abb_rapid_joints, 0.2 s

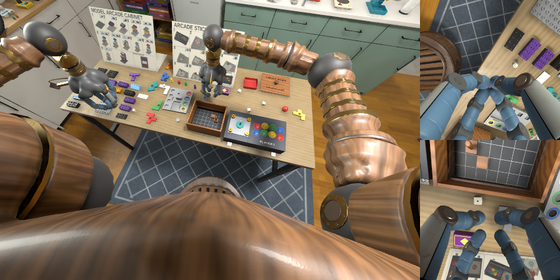R joints 17 80 -90 92 81 -91 29, 654 62 909, -2 -1 -100, 70 71 -2, 29, tips 0 -24 178, 23 0 178, 0 24 178, -23 0 178. L joints 95 88 -89 126 89 -92 -79, 454 519 988, 0 0 -100, 35 94 0, 5, tips 0 12 178, 13 0 177, 0 -12 178, -11 0 178. Torso joints 296. Base. Camera 86 18 1521, 41 4 -91, 11 -99 1
T_ROB_R: MoveAbsJ [17.3,79.5,-90.0,91.8,80.7,-90.5,29.2], vmax, fine, tool0;
T_ROB_R: g_MoveTo 28.7;
T_ROB_R: Set_thumb [0.0,-24.3,178.4];
T_ROB_R: Set_index [23.2,0.1,178.0];
T_ROB_R: Set_middle [0.2,24.0,177.9];
T_ROB_R: Set_ring [-23.0,-0.1,178.0];
T_ROB_L: MoveAbsJ [94.9,88.0,-89.3,126.4,88.6,-92.0,-79.1], vmax, fine, tool0;
T_ROB_L: g_MoveTo 4.6;
T_ROB_L: Set_thumb [0.0,12.4,178.4];
T_ROB_L: Set_index [12.6,0.1,177.3];
T_ROB_L: Set_middle [0.4,-11.8,177.9];
T_ROB_L: Set_ring [-11.2,0.2,177.8];
Set_torso [296.3];
Set_base [0.0,0.0,0.0];

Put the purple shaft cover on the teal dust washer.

T_ROB_R: MoveAbsJ [9.5,79.4,-89.0,79.1,79.8,-88.5,24.3], vmax, fine, tool0;
T_ROB_R: g_MoveTo 24.4;
T_ROB_R: Set_thumb [0.0,-21.4,177.0];
T_ROB_R: Set_index [18.9,0.1,176.1];
T_ROB_R: Set_middle [0.2,19.6,176.1];
T_ROB_R: Set_ring [-18.7,-0.1,176.2];
T_ROB_L: MoveAbsJ [95.0,88.0,-89.2,126.4,88.6,-92.0,-79.1], vmax, fine, tool0;
T_ROB_L: g_MoveTo 0.0;
T_ROB_L: Set_thumb [0.0,10.2,176.9];
T_ROB_L: Set_index [10.3,0.1,176.9];
T_ROB_L: Set_middle [0.5,-8.9,176.5];
T_ROB_L: Set_ring [-8.3,0.3,176.3];
